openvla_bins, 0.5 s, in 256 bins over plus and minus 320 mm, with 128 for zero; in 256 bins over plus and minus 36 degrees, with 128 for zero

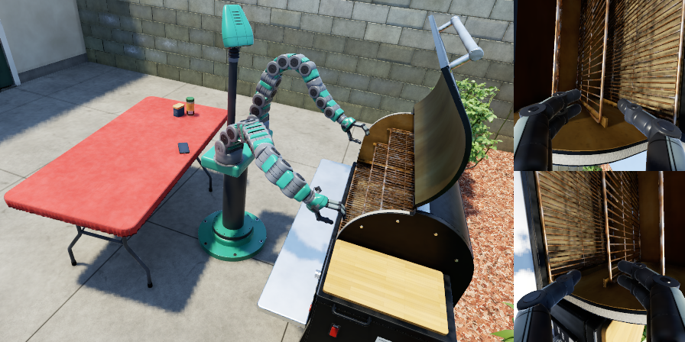R 323 190 1389, 77 57 29, 60 -50 -63, 52, tips 0 -35 145, 12 34 147, -12 34 147. L 615 -195 1992, 69 69 -23, -45 66 60, 52, tips 0 35 146, 12 -34 147, -12 -34 147. Camera 1974, 8 -83 -56

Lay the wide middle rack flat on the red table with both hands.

134 130 129 124 128 118 104 128 128 128 128 128 128 128 128 128 131 129 130 129 130 122 104 128 128 128 128 128 128 128 128 128
